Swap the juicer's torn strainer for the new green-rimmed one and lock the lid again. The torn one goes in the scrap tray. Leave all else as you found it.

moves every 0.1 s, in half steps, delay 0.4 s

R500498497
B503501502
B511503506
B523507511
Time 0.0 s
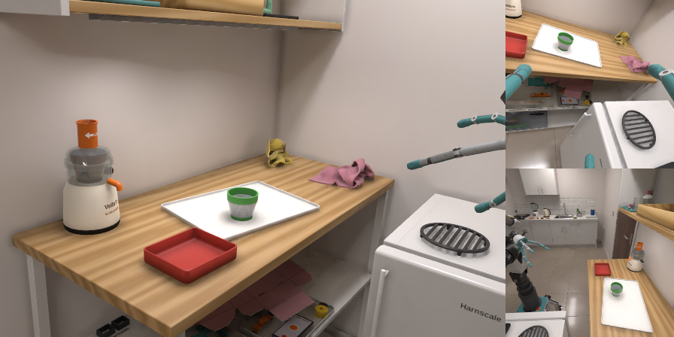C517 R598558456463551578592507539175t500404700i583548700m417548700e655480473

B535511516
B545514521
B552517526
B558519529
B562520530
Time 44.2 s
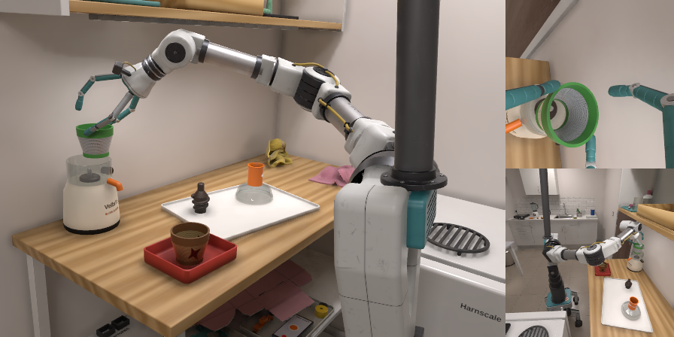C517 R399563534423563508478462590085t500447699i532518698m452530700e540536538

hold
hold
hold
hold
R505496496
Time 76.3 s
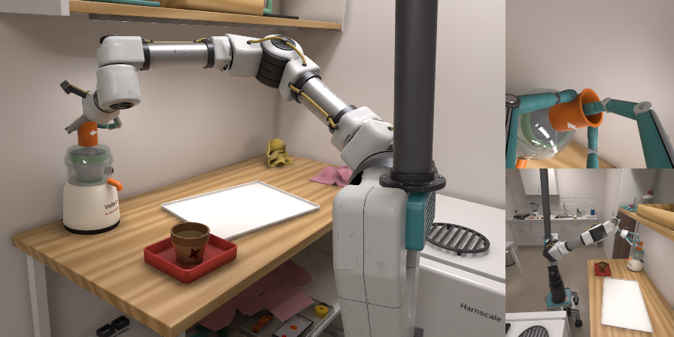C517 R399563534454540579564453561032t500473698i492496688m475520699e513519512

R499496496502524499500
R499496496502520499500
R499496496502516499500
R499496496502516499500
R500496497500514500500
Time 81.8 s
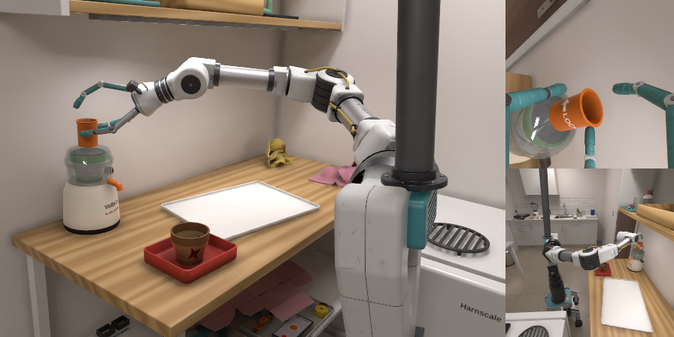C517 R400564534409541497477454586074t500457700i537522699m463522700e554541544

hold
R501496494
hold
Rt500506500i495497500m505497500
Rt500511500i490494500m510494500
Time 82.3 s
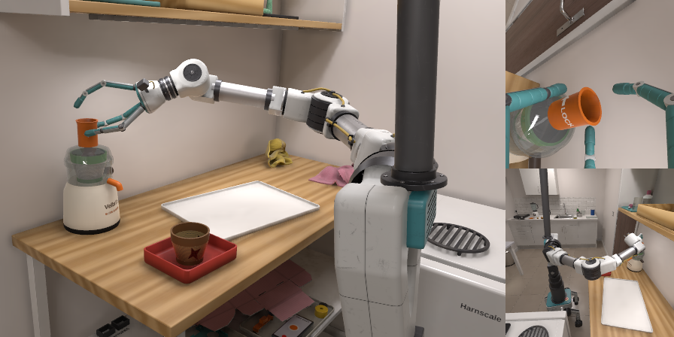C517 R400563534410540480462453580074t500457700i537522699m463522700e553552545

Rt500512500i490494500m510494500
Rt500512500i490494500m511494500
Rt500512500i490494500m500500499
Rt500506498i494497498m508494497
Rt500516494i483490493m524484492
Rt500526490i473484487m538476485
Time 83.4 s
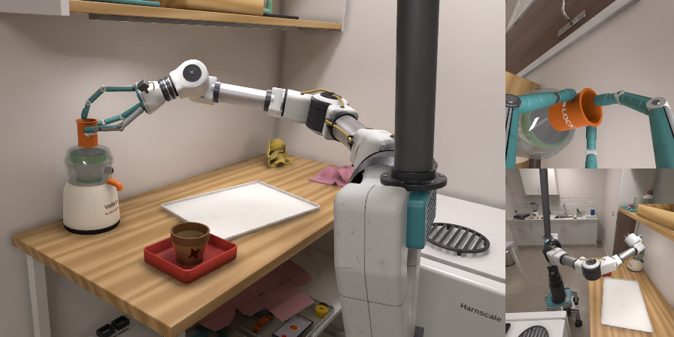C517 R400564533411540480461454580027t500473698i499500689m474520699e553552545

hold
R502490499501504502500
R502492496501510502500m534468484
R501492494503518500500
R501492492503526500500
R500492490502534499500
R500494487500540500500
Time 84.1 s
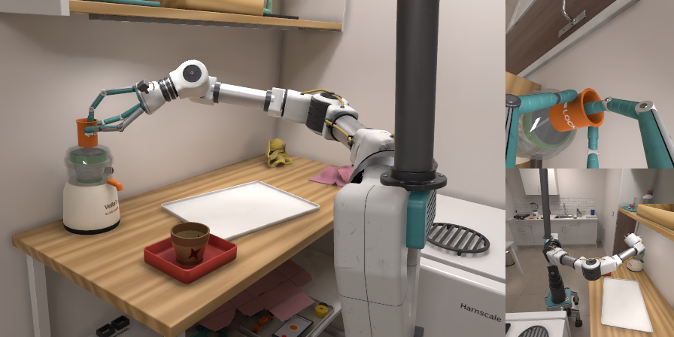C517 R400564533411540480461454580031t500474698i493496687m475521699e553552545

R499494486500542500500m533467484e492392468
R499496486503544500500e480392459
R497494487503546500500
R496494488503546500500
R497494490500546500500m532466484
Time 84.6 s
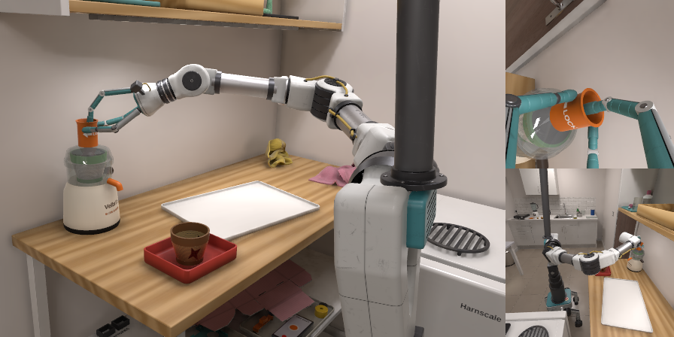C517 R400564533409541501480454587031t500474698i494496687m475521699e554536542

R494494489500546500500
R494494489503548500500
R494494489503548500500
R494494489503548500500e423470446
R494494492500546500500e423472442
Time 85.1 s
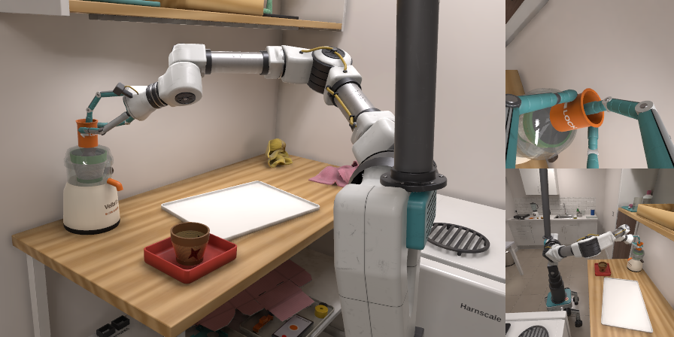C517 R399565533414541530509454588031t500474698i494496687m475520699e546521534

R494494492503546500500e421480440
R494494492503544500500m532465484e423490442
R494494492503540500500e428496445
R495494494500534500500
R496494495500526500500
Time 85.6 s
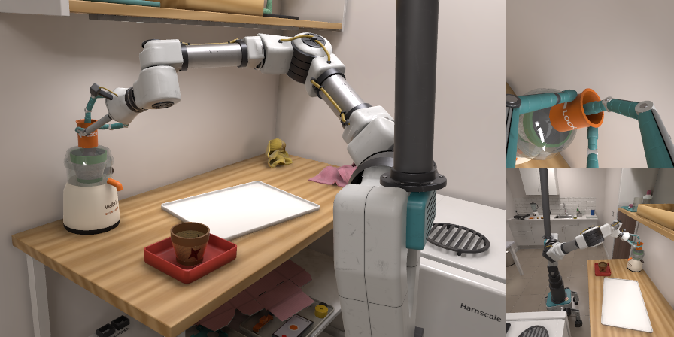C517 R399565534429541557538454580031t500474698i494496687m474520699e530515523

R498494497500522500500
R498494497502518499500t500527491
R498494497502518499500t500526492m532464483
R498494497503518500500
R498494497501518502500
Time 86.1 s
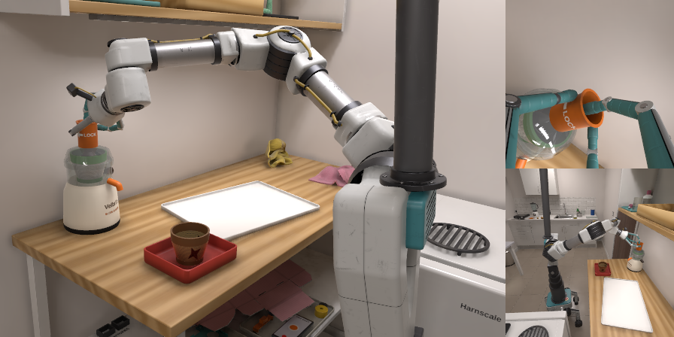C517 R399565534445540573557454568031t500474698i494496687m474520699e519514514

R498494497500518500500
R498492497500516500500
R498494497502516499500
R499494498502514499500
R499494498
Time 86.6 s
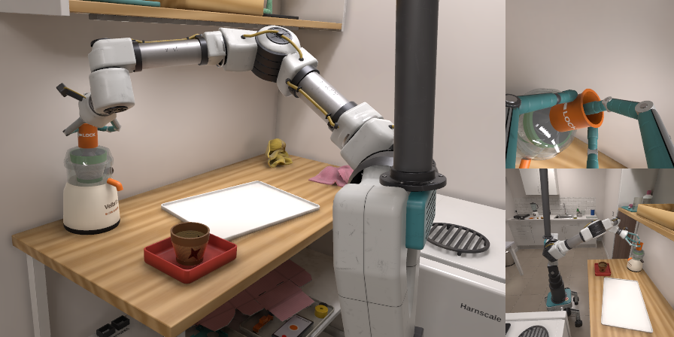C517 R399565534454540579565454561031t500474697i494496687m474521699e513514508

hold
Rt500524493m532462482
hold
hold
R502496496500500500500
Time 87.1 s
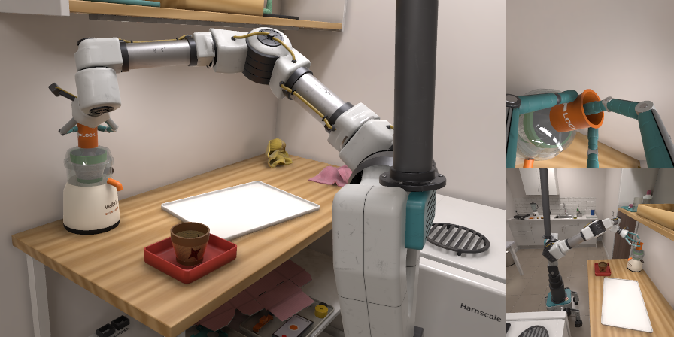C517 R399565534461540583569453555031t500475697i494496687m474521700e509515505

hold
hold
hold
R502496496500500500500
hold
Rm531461482
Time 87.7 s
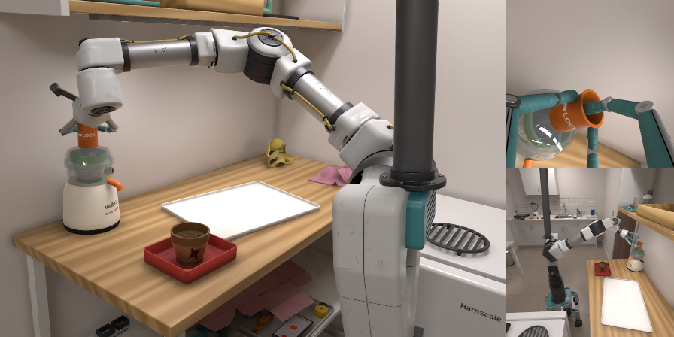C517 R399565534459540582568454556031t500475697i494496687m474521700e510515506

hold
Rt500517496m525473489
Rt500505499m507491498
Rt500499500m499500500
Rt500499500i501501500m499500500
Rt500499500i502501500m499500499
Rt500498500i503502501m499500500
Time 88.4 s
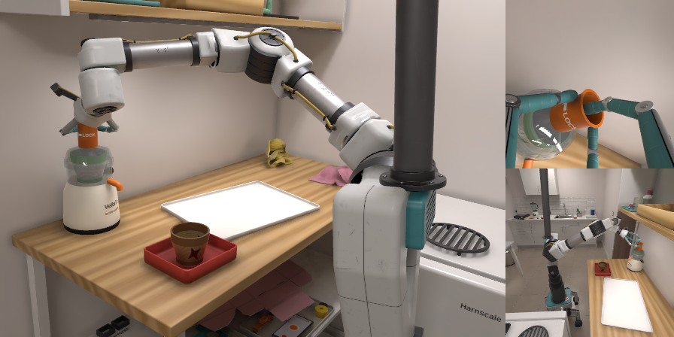C517 R399565534458540582568454557032t500474697i494496687m473521700e511515506

Rt500493500i511506504m495501499
Rt500486502i527515509m488503500
Rt500482502i537521510m485504500
Rt500488501i530518506m490503500
Rt500496500i518511502m497500500
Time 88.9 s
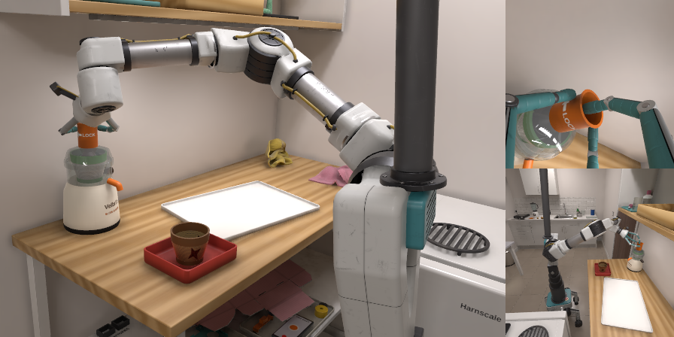C517 R399565534459540582568454557034t500469697i498499689m470523700e510515506

Rt500501500m502498500
R502496496t500501500m503497500
R506494488500504500500i502501501m503498500
R513490474502506499500
R522488451
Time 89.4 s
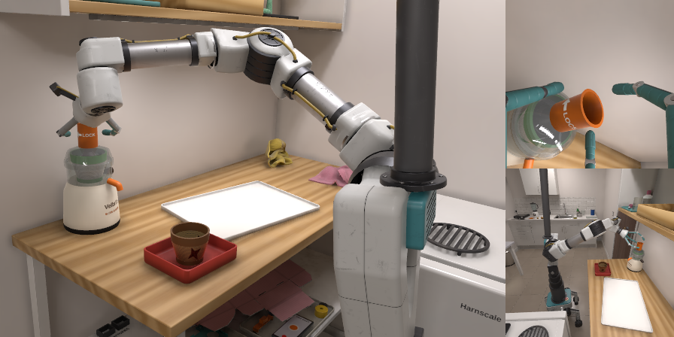C517 R399565534459540582568454557082t500453699i539522699m457525700e510515506

R533488433500502500500
R550488422497496500500
R562490420496492498500
R571492420493488495500
R574494423492486496500
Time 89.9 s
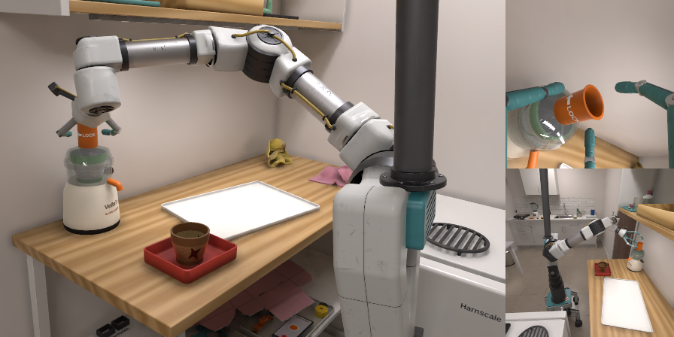C517 R402564528461540583569453555081t500453699i541524700m459524700e509513503

R572496427491486495500
R567496436492486496500
R551496449493490495500
R537496463496492495500
R519498479
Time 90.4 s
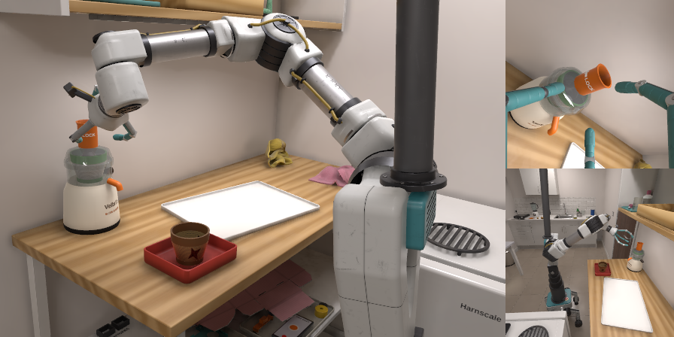C517 R416563510455545577563455563081t500453699i541524700m459524700e517507506

hold
hold
hold
hold
hold
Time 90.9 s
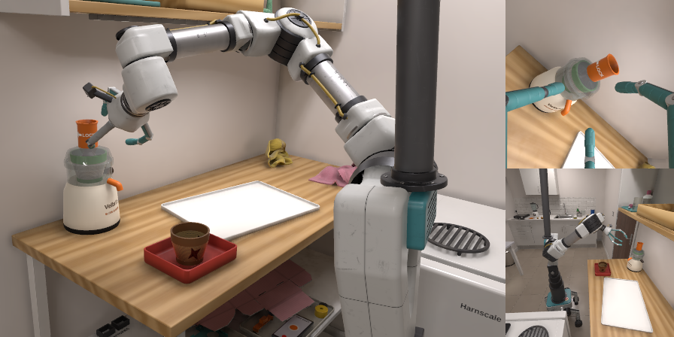C517 R423563503452548573558455568081t500453699i541524700m459524700e522505508

hold
hold
hold
hold
hold
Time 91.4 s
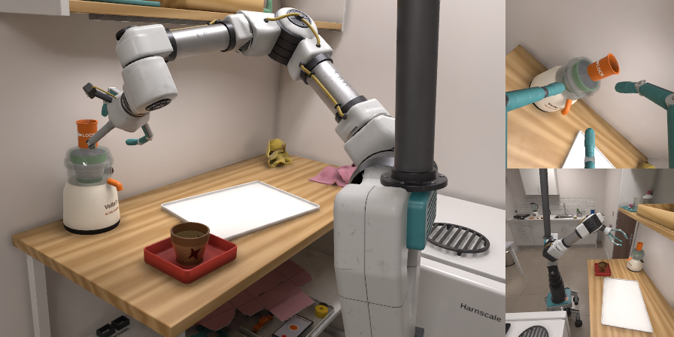C517 R423563503452548573558455568081t500453699i541524700m459524700e521505508

hold
hold
